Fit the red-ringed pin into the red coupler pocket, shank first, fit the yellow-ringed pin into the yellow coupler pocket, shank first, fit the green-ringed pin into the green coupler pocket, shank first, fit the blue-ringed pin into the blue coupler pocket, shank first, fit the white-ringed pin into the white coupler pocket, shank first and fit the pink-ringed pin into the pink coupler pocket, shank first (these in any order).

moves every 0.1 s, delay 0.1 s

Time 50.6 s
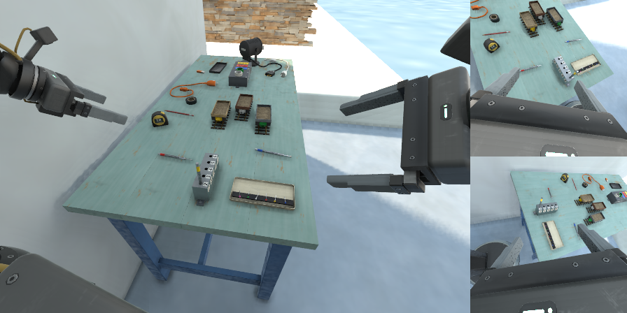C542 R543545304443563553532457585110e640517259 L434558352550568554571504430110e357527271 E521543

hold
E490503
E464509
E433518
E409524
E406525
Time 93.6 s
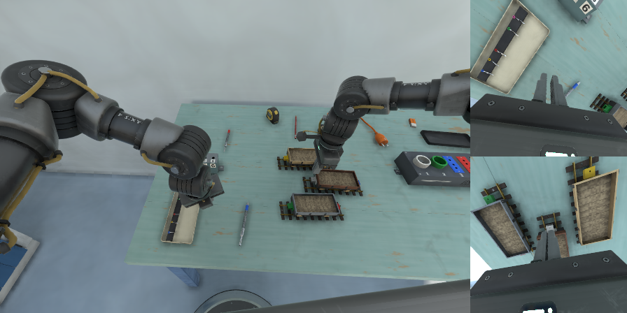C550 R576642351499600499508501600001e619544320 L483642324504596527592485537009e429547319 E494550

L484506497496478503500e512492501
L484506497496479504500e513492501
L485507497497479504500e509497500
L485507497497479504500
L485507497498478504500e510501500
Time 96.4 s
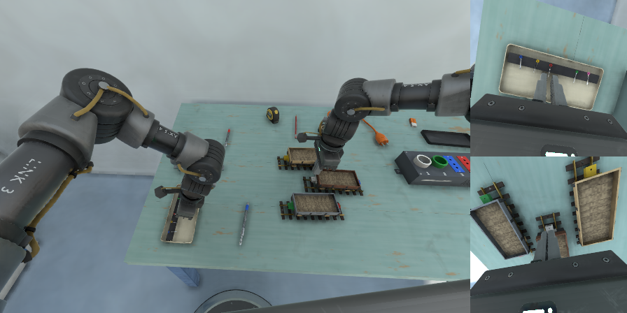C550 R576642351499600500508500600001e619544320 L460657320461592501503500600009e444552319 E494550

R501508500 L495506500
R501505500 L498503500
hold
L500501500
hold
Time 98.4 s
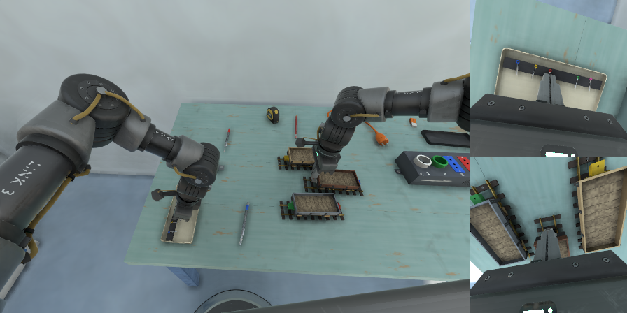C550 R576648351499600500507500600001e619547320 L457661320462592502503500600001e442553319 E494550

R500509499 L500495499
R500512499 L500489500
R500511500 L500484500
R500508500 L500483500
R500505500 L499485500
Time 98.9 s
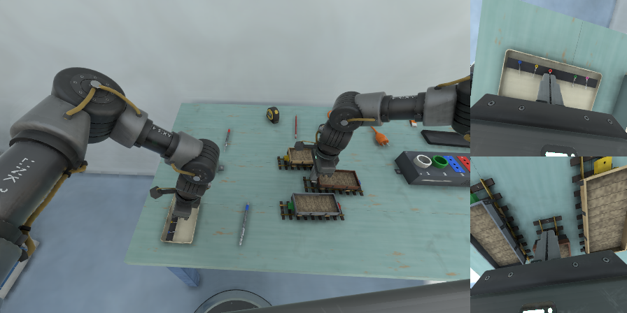C550 R576652351499600500507500600002e618549321 L458656320462593502503499600001e441551319 E494550

L499491500
R499501500
L500499500
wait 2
R500501500500500500510
R500501500500500500508
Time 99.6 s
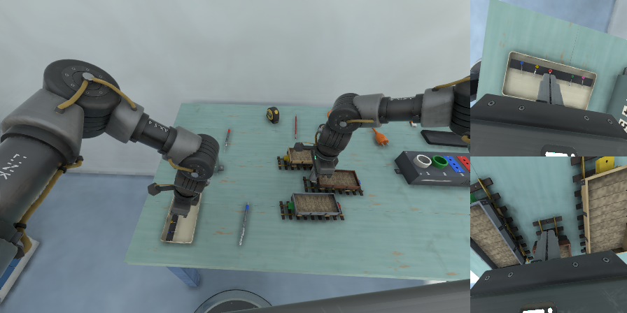C550 R576653351499600500507500600001e618550321 L457653320462593502503500600001e440548320 E494550

hold
hold
R500494500 L501499500500502499500
R500482500 L502496500500506497500
R494473498497503501500 L505494501500511495500
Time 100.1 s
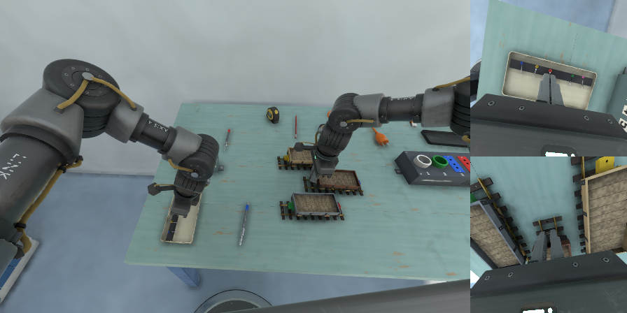C550 R576652351499600500507500600009e618550321 L458653320463593502505500600001e440547319 E494550

R484470495492507503500 L508492501501516494500
R474474492488510505500 L511492502501519493500
R467479492486512507500 L513492502502520492500
R464485491485512507500 L515494503502520493500e494490499
R461487490485513507500 L516494502503521493500e495490499
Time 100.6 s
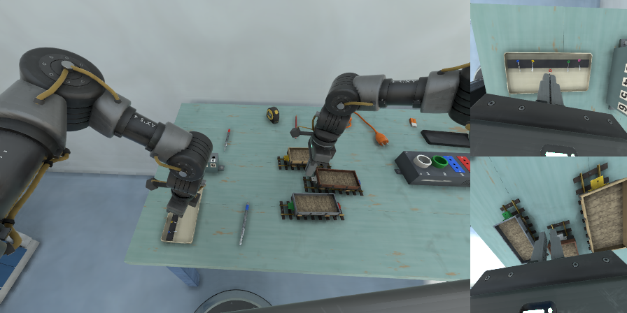C550 R567640348491599486520516597009e615545322 L462649321475596512531496595001e436543319 E494550

R461488490485513506500 L516495503503521494500
R461489490486513507500 L515494502504521494500
R460490490485512507500 L516496502504521494500
R461491490485512507500 L516495503505521495500
R460492490485512507500 L516496503506521495500
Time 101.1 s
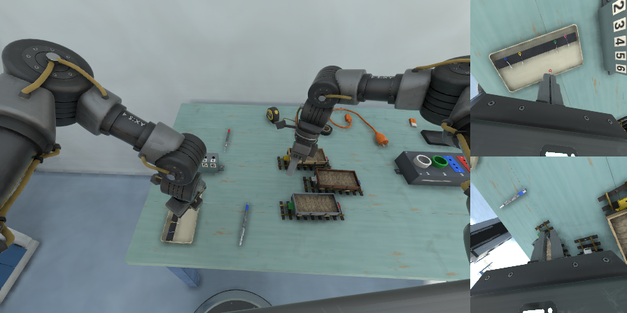C550 R548635344476591466536541584009e607547327 L470647322490597524561486578001e433540319 E494550

R460493490486513507500 L516496503507521496500
R460493490486513507500 L516496502507520496500
R460494489486513507500 L517496502507520496500
R459495489485512507500 L516496502508520497500e493501499
R460497489485512507500 L516496503509520497500
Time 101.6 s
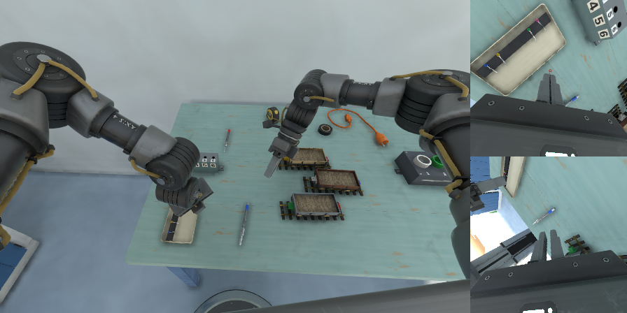C550 R529632339459578453545563563009e600555329 L477645323507593535582475552001e429541319 E494550

R464499489488511506500 L516495503510520498500
R472502490492508504500 L517495503510519498500
R482503492496505503500 L517495502510519498500
L517496503511519498500
L516496503512519499500
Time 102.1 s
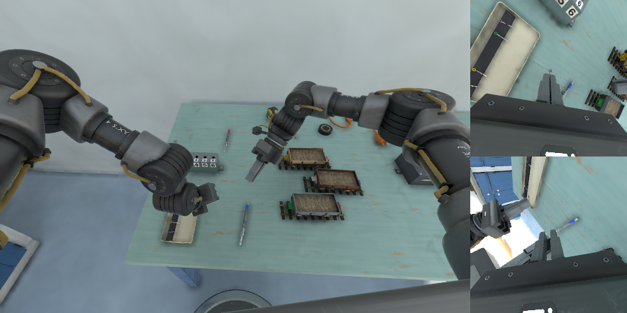C550 R516632334447567448548574547009e596564329 L485643325522586545592466519001e426543318 E494550

R500500500500500500500 L516496503512519499500
R500500500 L516495502513518500500e483516497
L516496502513518500500e478520496
L517495502514517500500e477525493
L516496503514517500500e472530490
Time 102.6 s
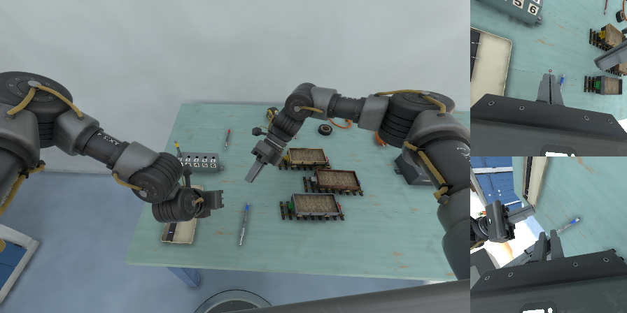C550 R516632334447567448548575546009e597565329 L493641326537577553593466484001e418551317 E494550

L516495503515517500500e472532488
L516495503515516500500e475534487
L517494503516516500500e475542483
L517494503517515500500e476548480
L516495504518515501500e481546480
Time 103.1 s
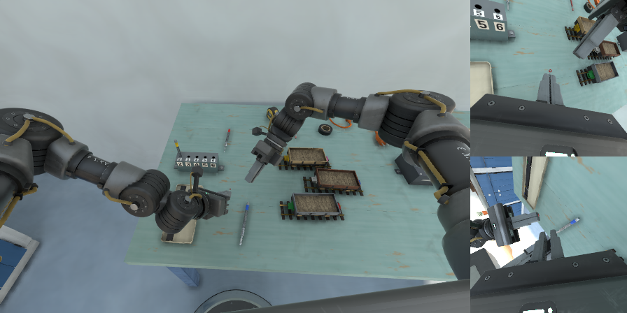C550 R516632334447567448548575546009e597565329 L500639327550564558585475454001e407565312 E494550

L515495504518514501500
L516494505518513501500
R500500500 L516494505519513501500
L516495506517511501500
L515496507512507501500
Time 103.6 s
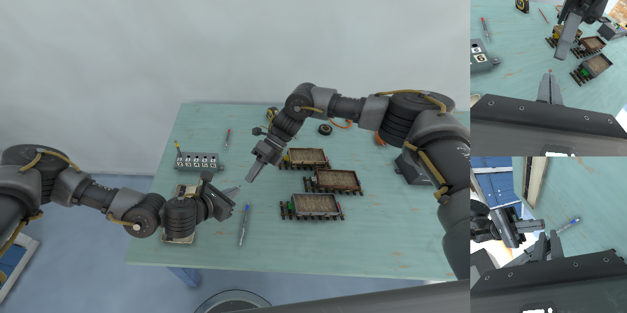C550 R516632334447567448548575546009e597565329 L508637330562548562573494432001e403582305 E494550

L512497506506504500500
L508498503
L503499501
hold
hold
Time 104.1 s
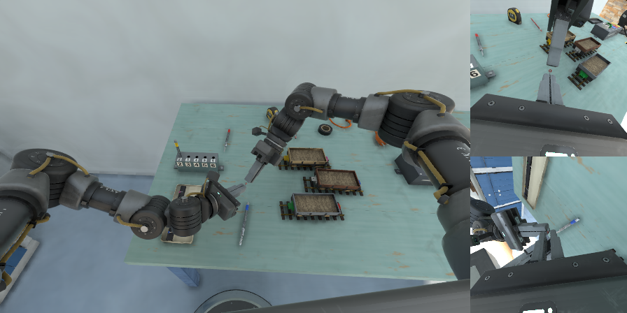C550 R515632334447567448548575546009e597565329 L511636332565543562569500428001e405585305 E494550

R498503497
R497506494
R497506494
R498503496500499500500
hold
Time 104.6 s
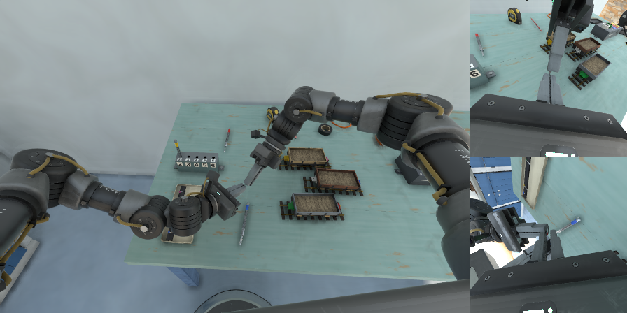C550 R515634333447567448548575546009e597566328 L511636332565543562569500428001e405585305 E494550

R499500499500500499497
hold
R500500500500500500500
R500500500500500500497
L500499500500500500510
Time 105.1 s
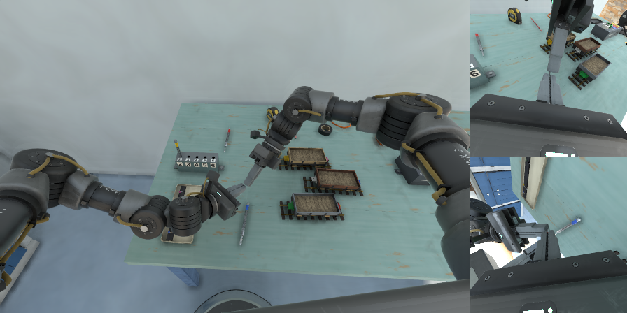C550 R514634332447567448548574547002e596566328 L511636332565543562569500428001e405585305 E494550

R500500500500500500500 L500499499500500500509
R500500500500500500507
hold
hold
hold
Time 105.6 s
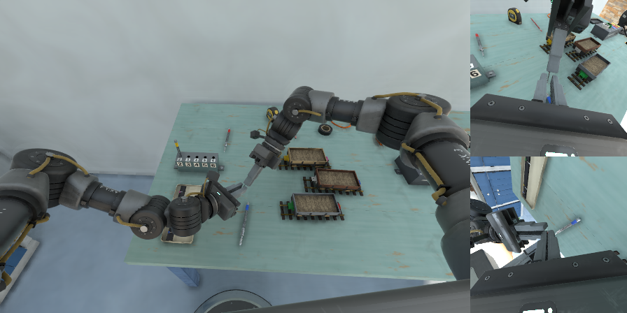C550 R514634332447567448548574547001e596566329 L511636331565543562569500428009e405585305 E494550

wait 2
R509496502502498500500 L495499497498498500500
R520493503504496499500 L491498494494496500500
R534493503508492496500e515476498 L487499492489492499500
R542496499511489494500e518473497 L486500492485490499500
R546498497513487494500e521472495 L485502492483487499500
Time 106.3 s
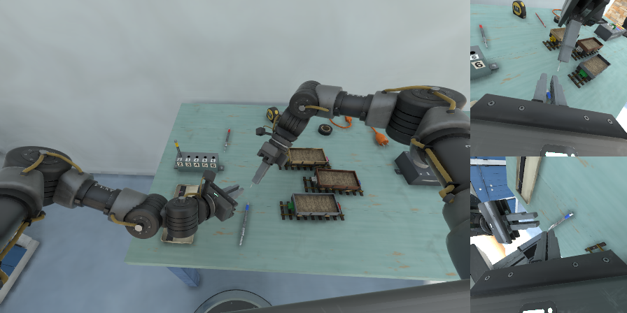C550 R523632333453572449547570555001e599562328 L508635329561549562574493433009e404583305 E494550

R548499495514487494500e525477492 L484503493482487499500e504465514
R548501494514487494500 L484504492483486499500e510463516
R548502494514486494500 L483504493483485499500
R548503493514486493500 L483505493484485500500
R547503493514486493500 L483505494484484500500
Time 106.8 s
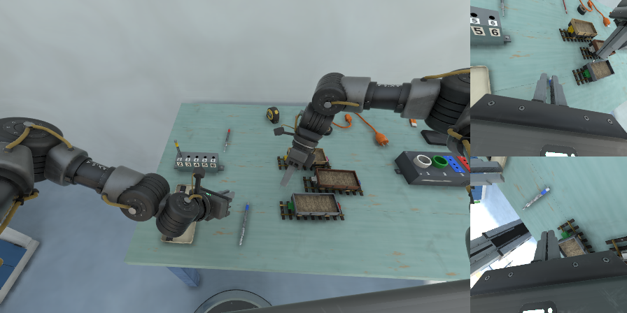C550 R545632331470586459538550578001e611551324 L501637326549564559586475456009e406569311 E494550

R546504493514487493500 L483506494484484500500
R546504493514487494500 L482506495485483501500
R546505493513487494500 L482506495486483501500
R546505493513487494500 L482506495486482502500
R546507492514487493500e527492479 L482506494486481502500
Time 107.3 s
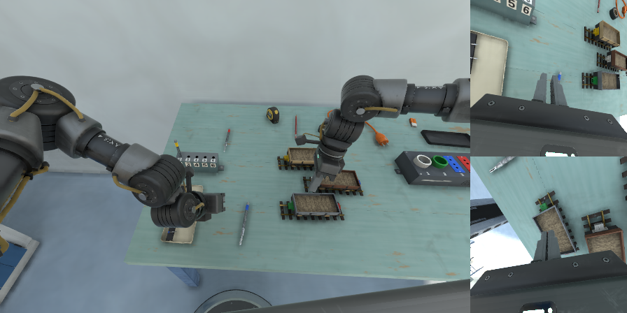C550 R565634328485595474525530592001e624546317 L494639323537576554593467483009e419553317 E494550

R546507492514486493500e528495476 L482506494487481502500e530476505
R545509492514486493500e528499475 L483506494488481502500e526481504
R543511493513487494500e529505472 L483507494489480502500e522485501
R534513495510491496500e522506477 L483506494489480502500e518490502
R524513496506494497500 L483507494490480502500e516491501
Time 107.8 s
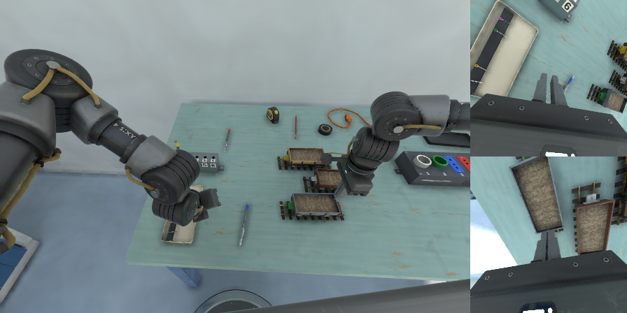C550 R586638325498600494506506600001e637545306 L486642321520586546593469518009e431543319 E494550

R512509497 L483507494490480503500e512492500
R504504499501499499500 L483507495491480503500
L482507494492480503500
L483506494493480504500
L484506494493479504500
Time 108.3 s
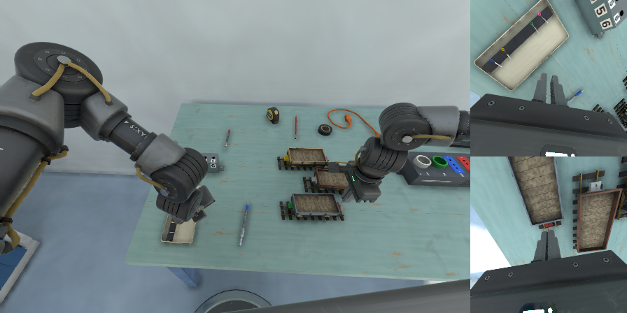C550 R592642324501600500501500600001e641547301 L478645318503593536583477551009e436541319 E494550

L484506494494479505500
L484507494494479505500
L484508494495479505500
L485508495496479505500
L485508494496479506500
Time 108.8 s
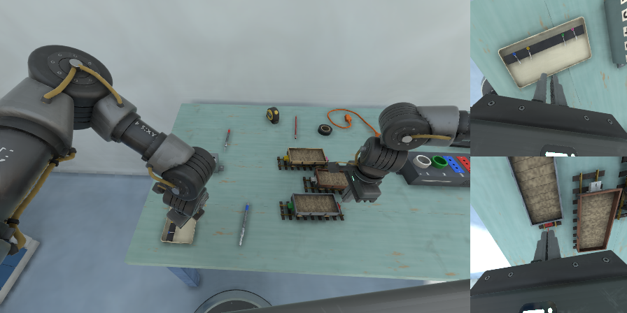C550 R592642324501600500501500600001e641547301 L470648315486596525562489578009e439542319 E494550

L485508494497479507500e510507500
L485509494497480507500e510507500
L486509495498480507500
L487509496499481507500
L490513496499485506500
